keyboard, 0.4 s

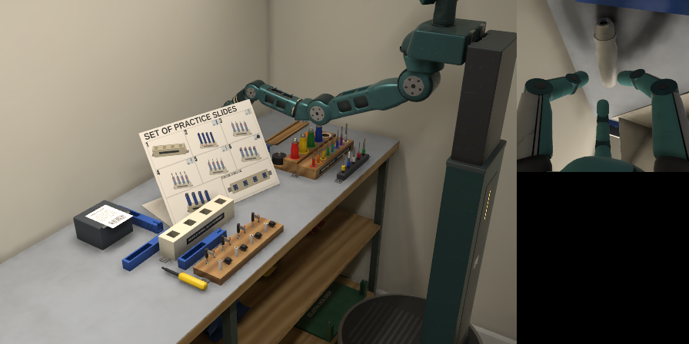R -163 868 1930, -47 84 -26, 49 0 -87, 45, tips 0 -31 152, 27 15 152, -27 15 153. Base. Camera 922, -1 46 89, 100 2 0

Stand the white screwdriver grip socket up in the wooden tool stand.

> a1 f11 x1
